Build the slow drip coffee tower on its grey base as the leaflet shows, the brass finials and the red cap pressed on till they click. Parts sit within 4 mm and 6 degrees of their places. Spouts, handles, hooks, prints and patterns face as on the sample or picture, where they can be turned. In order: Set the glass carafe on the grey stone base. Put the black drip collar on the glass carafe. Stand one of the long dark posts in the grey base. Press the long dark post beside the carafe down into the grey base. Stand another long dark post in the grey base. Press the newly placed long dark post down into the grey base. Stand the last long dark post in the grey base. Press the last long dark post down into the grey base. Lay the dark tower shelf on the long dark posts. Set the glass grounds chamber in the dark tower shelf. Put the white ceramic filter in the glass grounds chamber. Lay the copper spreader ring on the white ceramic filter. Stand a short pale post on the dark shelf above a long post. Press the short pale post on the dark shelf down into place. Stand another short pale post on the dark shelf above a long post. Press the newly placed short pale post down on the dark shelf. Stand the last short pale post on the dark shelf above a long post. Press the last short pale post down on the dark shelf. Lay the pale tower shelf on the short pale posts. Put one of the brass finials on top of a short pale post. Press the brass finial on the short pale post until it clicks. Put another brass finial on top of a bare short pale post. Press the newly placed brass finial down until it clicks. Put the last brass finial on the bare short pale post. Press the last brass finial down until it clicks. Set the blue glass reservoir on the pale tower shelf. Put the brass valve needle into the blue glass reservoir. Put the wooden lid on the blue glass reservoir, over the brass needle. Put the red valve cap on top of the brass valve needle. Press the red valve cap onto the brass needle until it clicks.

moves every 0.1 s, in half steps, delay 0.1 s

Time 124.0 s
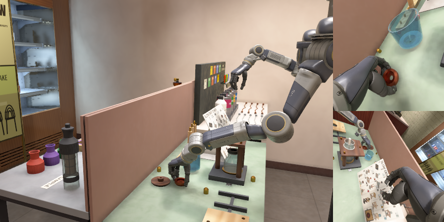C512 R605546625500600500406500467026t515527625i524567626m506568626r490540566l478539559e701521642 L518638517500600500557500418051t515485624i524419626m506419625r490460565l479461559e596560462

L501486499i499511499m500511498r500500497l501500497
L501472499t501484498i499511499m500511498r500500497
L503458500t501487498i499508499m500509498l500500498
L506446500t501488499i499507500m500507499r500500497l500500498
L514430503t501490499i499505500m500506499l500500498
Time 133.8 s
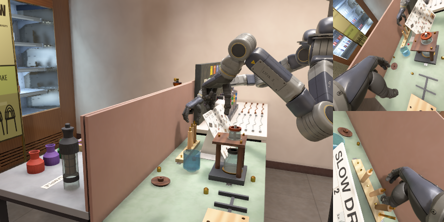C512 R540595628500600500403500476047t515516625i524578626m506579626r490540566l478539559e642533632 L545546470501600501548500412071t516497624i524410626m507410625r490460566l479461559e608545425

L500498497
hold
R503498500
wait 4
R504498502 L504498504
hold
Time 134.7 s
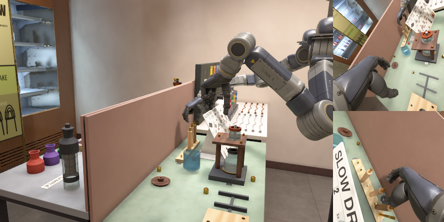C512 R540595628500600500403500476047t515516625i524578626m506579626r490540566l478539559e642533632 L544546470500600500548500412071t516497624i524410626m507410625r490460566l479461559e608545424

hold
hold
R500510503t500507500i500494500m500494500
R498522504
R501532501i500493500m500494500
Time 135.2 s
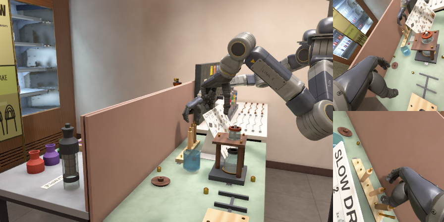C512 R540597628500600500403500476041t515519625i524575626m506576626r490540566l478539559e641534631 L544546470500600500548500412071t516497624i524410626m507410625r490460566l479461559e608545425

R503540500t500503499i499497499m500497499
R503542500t501512497i499493498m500493497r500500498l501500499
R503538500t500503499i500497499m500497499r500500501l501500500
R503528500t501509498i500494499m500495499r500500498l500500498
R501518499t499495502i500503501m500503502r500500501l500500501
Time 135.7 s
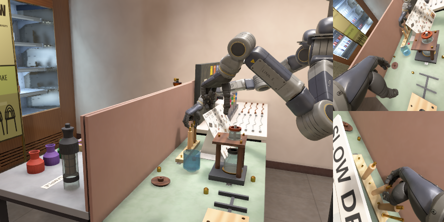C512 R540608629500600500403500476024t516529623i523567624m506568624r490540565l479539559e639539627 L544546470500600500548500412071t516497624i524410626m507410625r490460566l479461559e608545425

Ri500503501m500502501
Rt499494502
hold
Rt500499500
hold
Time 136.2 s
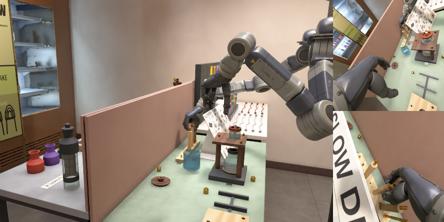C512 R540610629500600500403500476030t515524625i524569625m506570625r490540566l479539560e639539627 L544546470500600500548500412071t516497624i524410626m507410625r490460566l479461559e608545425

hold
hold
hold
hold
hold
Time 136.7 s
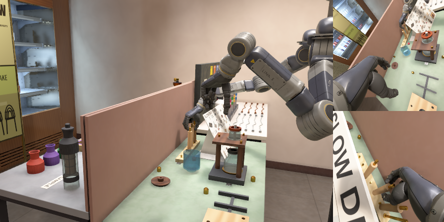C512 R540609629500600500403500476030t515524625i524569625m506570625r490540566l479539560e639539627 L544546470500600500548500412071t516497624i524410626m507410625r490460566l479461559e608545425

hold
Rt500506500i500495500m500495500
hold
Rt500506500i500495500m500495500
Rt500502500
Rt501507498i500497499m500497499r500500499l500500499
Rt501514496i499493498m500494498r500500497l500500497
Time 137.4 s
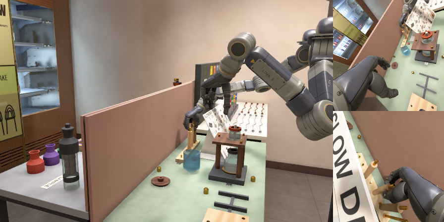C512 R540609629500600500403500476018t515531624i524564625m506564625r490540565l479539559e639539627 L544546470500600500548500412071t516497624i524410626m507410625r490460566l479461559e608545425

Rt502520493i499491497m500491496l501500497
Rt502518494i499490497r500500497
R503494500i498490497m500491496r500500497l501501497
R503484500e497486508
R503470500i498490497r500500497e501482513
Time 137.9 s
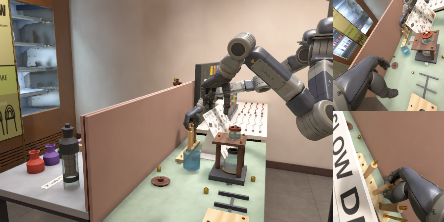C512 R540608629500600500403500476016t515532624i524563625m506563625r490540561l479540555e639538628 L544546470500600500548500412071t516497624i524410626m507410625r490460566l479461559e608545425

R503462500r500500497l500500498
R501456499
R502448496r500501497l500500498
R500438489
R498426472500498500500e500466520
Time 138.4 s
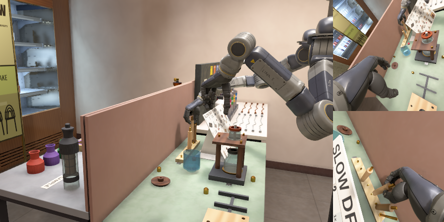C512 R539593627500600500403500476016t515532624i524563625m506563625r490541557l479540552e641533632 L544546470500600500548500412071t516497624i524410626m507410625r490460566l479461559e608545425

R494416456500496500500t501517494m499492497r499501499l500501499
R493412446500494500500
R491410442499494499500
R491410439499494499500m500492497r500502499l500501499e474456502
R491410439500492500500e473450501
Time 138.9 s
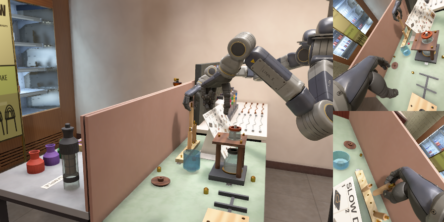C512 R537571613500600500404500471016t515533624i524563625m505563625r490542556l478541551e638522635 L544546470500600500548500412071t516497624i524410626m507410625r490460566l479461559e608545424

R493412438500492500500e472454497
R497418431500494500500e470458492
R506426422500494500500e475462491
R513438415500492500500e476466490
R520454409500492500500e476476487
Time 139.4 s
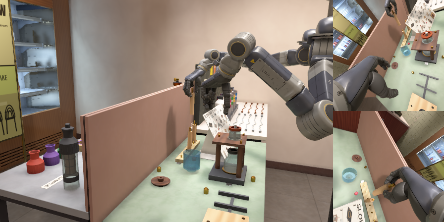C512 R537550592500600501406500465016t515533624i524563625m506563625r490543556l478542551e631510634 L544546470500600500548500412071t516497624i524410626m507410625r490460566l479461559e608545425

R529470403499494499500e478484485
R536484402499494499500e482490487
R539492402499494501500e479490484
R540496400499494501500
R542500402500494500500
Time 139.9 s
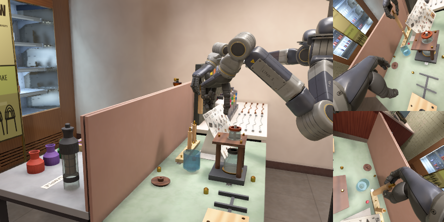C512 R547545562500600500409500459016t515533624i524563625m506563625r490543556l478542551e625507630 L544546470500600500548500412071t516497624i524410626m507410625r490460566l479461559e608545424

R546502403500492500500
R552504406500492500500e471496470
R560508412499494499500e475494474
R570512420499494499500e477498473
R578516428500494500500e482508478
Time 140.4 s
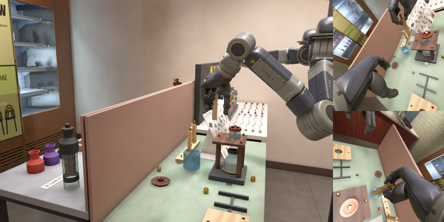C512 R561548539500600500411500453016t515533624i524563625m506563625r490543556l478542551e618506622 L544546470501600500548500412071t516497624i524410626m507410625r490460566l479461559e608545425

R579518435500494500500e482508476
R573518444500494500500e482508476
R566520453500494500500e484510474
R550528466t502516495e489516483
R530532479e495518491
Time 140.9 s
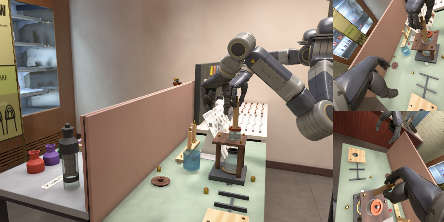C512 R579554524500600500414500449016t515533624i524563625m506563625r490543556l478542551e613509616 L544546470500600500548500412071t516497624i524410626m507410625r490460566l479461559e608545425

R516528490
R507520499
R504508502t502515495
Ri498491497
Rm500493497
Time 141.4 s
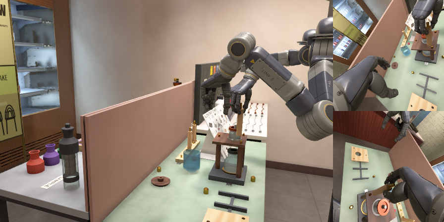C512 R581559523500600500414500449016t515532624i524563625m506563625r490543556l478542551e613511615 L544546470500600500548500412071t516497624i524410626m507410625r490460566l479461559e608545425

hold
hold
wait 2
R510508502499500501500
R517518500496500501500
R517522500496500501500
